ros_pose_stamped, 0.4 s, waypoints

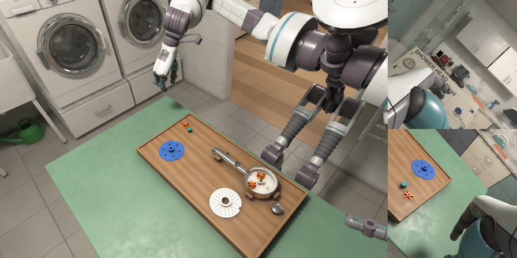R 532 -478 133, -16 -19 -97, 97 14 -19, 17, tips 21 32 153, 23 84 154, 9 54 93. L 759 310 276, 49 -85 -19, -87 -49 -7, 119, tips 21 13 152, 30 -130 154, 6 -130 154. Camera 1011 208 701, -46 -52 -71, -72 70 -5
right_pose: {position: {x: 0.5321, y: -0.4775, z: 0.1327}, orientation: {x: 0.642, y: 0.756, z: -0.126, w: 0.001}}
right_gripper: {position: 0.0167}
right_thumb: {thumb_x: 0.0210, thumb_y: 0.0318, thumb_z: 0.1529}
right_index: {index_x: 0.0228, index_y: 0.0835, index_z: 0.1544}
right_middle: {middle_x: 0.0085, middle_y: 0.0542, middle_z: 0.0928}
left_pose: {position: {x: 0.7587, y: 0.3098, z: 0.2761}, orientation: {x: 0.655, y: -0.409, z: 0.562, w: 0.297}}
left_gripper: {position: 0.1190}
left_thumb: {thumb_x: 0.0214, thumb_y: 0.0135, thumb_z: 0.1519}
left_index: {index_x: 0.0299, index_y: -0.1296, index_z: 0.1536}
left_middle: {middle_x: 0.0058, middle_y: -0.1301, middle_z: 0.1545}

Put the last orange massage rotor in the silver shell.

right_pose: {position: {x: 0.5550, y: -0.4132, z: 0.1005}, orientation: {x: 0.691, y: 0.722, z: -0.046, w: -0.015}}
right_gripper: {position: 0.0166}
right_thumb: {thumb_x: 0.0214, thumb_y: 0.0317, thumb_z: 0.1529}
right_index: {index_x: 0.0225, index_y: 0.0840, index_z: 0.1543}
right_middle: {middle_x: 0.0085, middle_y: 0.0544, middle_z: 0.0925}
left_pose: {position: {x: 0.7586, y: 0.3096, z: 0.2761}, orientation: {x: 0.655, y: -0.409, z: 0.563, w: 0.296}}
